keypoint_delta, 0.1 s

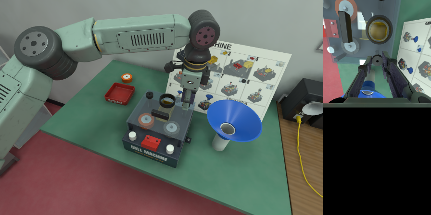R 100 405 388, 0 100 0, 30 0 95, 25. Base. Camera 556, 2 75 67, 100 -3 0

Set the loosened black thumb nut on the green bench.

R500495500502500510498500492 B500500500
